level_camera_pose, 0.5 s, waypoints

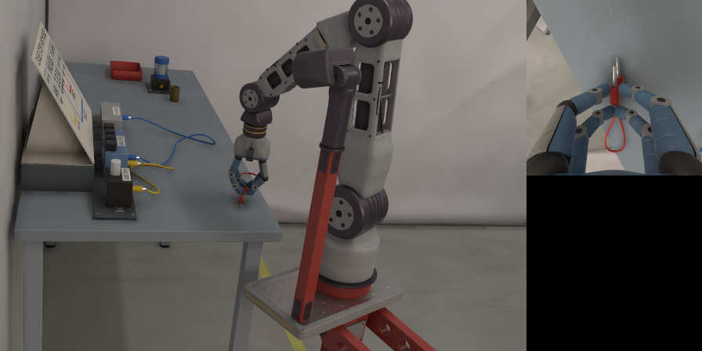R 51 705 1648, 0 100 6, -100 -1 4, 9, tips 19 -12 146, 18 13 146, -18 6 145, -18 -6 145. Base. Camera 1596, 5 38 93, 99 -13 0
R513676662500600506400499504009t500500500i500500500m500500500r500500500 B500500500

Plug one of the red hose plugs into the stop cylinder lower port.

R484675672493600502407493537000t499519491i500473486m500479488r500523488
